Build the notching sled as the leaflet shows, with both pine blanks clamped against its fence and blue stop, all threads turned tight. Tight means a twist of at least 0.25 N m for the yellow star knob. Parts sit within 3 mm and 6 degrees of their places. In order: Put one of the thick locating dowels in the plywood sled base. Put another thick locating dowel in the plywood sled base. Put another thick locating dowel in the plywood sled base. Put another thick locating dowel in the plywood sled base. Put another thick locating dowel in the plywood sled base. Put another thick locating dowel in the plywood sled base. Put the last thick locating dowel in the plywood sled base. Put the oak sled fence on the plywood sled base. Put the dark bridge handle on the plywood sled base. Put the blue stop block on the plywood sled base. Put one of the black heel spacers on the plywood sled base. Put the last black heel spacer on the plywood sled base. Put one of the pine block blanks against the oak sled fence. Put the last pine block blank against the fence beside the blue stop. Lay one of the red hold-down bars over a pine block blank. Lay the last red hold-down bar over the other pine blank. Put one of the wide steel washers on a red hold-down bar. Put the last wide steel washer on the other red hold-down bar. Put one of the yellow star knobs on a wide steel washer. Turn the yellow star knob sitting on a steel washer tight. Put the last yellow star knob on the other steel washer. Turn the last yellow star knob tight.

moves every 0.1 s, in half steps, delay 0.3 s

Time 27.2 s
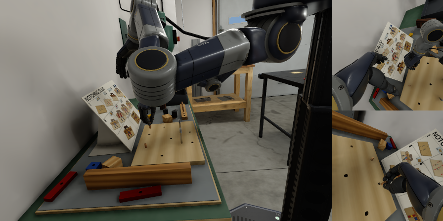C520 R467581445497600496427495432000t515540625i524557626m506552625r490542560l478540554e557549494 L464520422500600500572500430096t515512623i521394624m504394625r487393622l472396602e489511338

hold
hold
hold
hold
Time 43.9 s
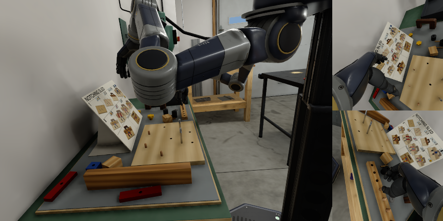C520 R515583518495600495427493432021t515529624i524565625m507564625r490540566l479539560e600557509 L465520422500600500572500430096t515512623i521394624m504394625r487393622l472396602e489512339

hold
hold
hold
hold
R500498496
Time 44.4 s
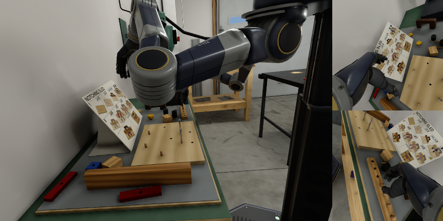C520 R516585520495600496427494432021t515529624i524565625m507564625r490540566l479539560e600557509 L465520422500600500572500430096t515512623i521394624m504394625r487393622l472396602e489512339

hold
hold
R502500498
hold
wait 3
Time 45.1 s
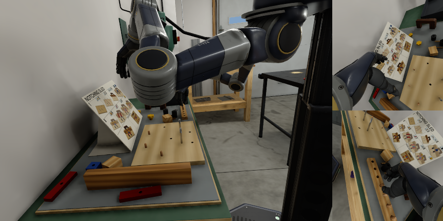C520 R516585520495600496427494432021t515529624i524565625m507564625r490540566l479539560e600557509 L465520422500600500572500430096t515512623i521394624m504394625r487393622l472396602e489512339

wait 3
R500502498
R500508498
R502518498500498500500
R502524498t500503500i500497500m500498500
R502520498t500505499i500498500m500499500r500500499l500500499
R502514498t500503500i500497500m500498500r499500500l500499500
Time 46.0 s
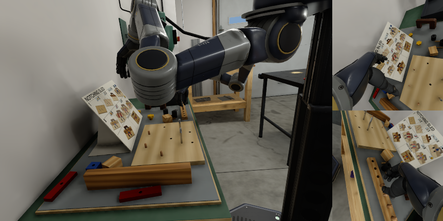C520 R515586520495600496427494432021t515529624i524565625m507564625r490540566l479539560e600557509 L465520422500600500572500430096t515512623i521394624m504394625r487393622l472396602e489512339

Rt500504500i500495500m500496500
Rt500503500r500500501
Rt500504500i500495500m500496500
Rt500504500i500495500m500496500l500501500
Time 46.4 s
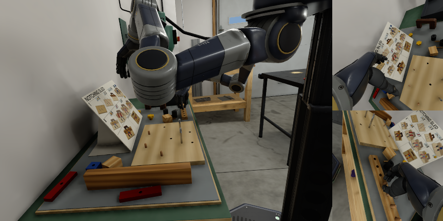C520 R516591520495600496427494432015t515533624i524562625m506563625r490540566l479539559e600558508 L465520422500600500572500430096t515512623i521394624m504394625r487393622l472396602e489512339

Rt500504500i500495500m500496500
Rt500504500i500494500m500495500
Rt500501500i499499500m500499500
Rt500505498i499498499m500499499r500501498l501500498
